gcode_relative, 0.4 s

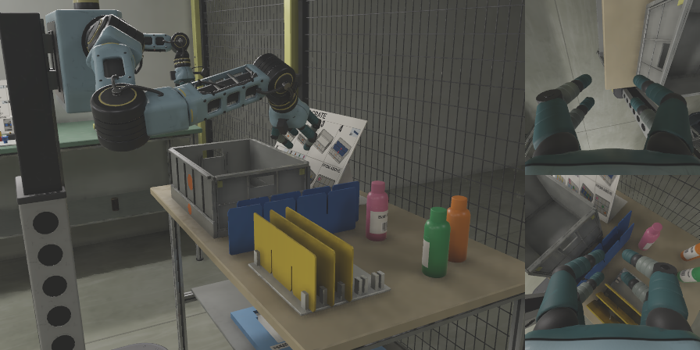R 441 -364 285, 53 46 -71, 64 -77 -1, 22, tips 19 -18 131, 19 21 131, -19 21 131, -19 -21 131. L 423 415 272, 0 -23 -97, 0 -97 23, 54, tips 19 35 131, 19 -35 131, -19 -35 131, -19 36 131. Base. Camera -138 -1371 525, 42 87 -27, 90 -44 -2

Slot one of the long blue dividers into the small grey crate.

T1 G91 G1 X8.5 Y24.0 Z-24.4 A-2.0 B2.8 C-15.6 S14.3
T1 M100 (thumb) 0.0 2.1 0.0
T1 M100 (index) 0.0 0.9 0.0
T1 M100 (middle) 0.0 0.9 0.0
T1 M100 (ring) 0.0 -0.9 0.0
T2 G91 G1 X-0.2 Y0.5 Z0.7 A0.0 B0.0 C0.0 S54.8
